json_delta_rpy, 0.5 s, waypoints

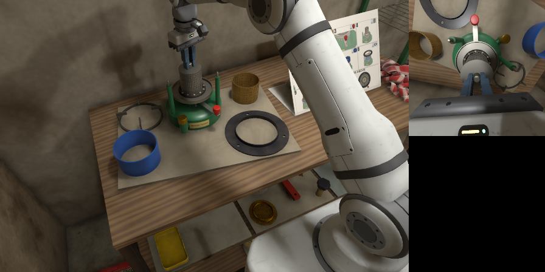R 727 106 223, 1 0 -100, -33 94 0, 15. Base. Camera -30 349 697, 65 -24 -72, -39 -92 -5

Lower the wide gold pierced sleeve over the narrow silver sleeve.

{"arm": {"position": {"x": -0.6, "y": -0.2, "z": 8.2}, "grip": 0.23}, "base": {"forward": -0.2, "left": 0.0, "turn_left": 0.0}}
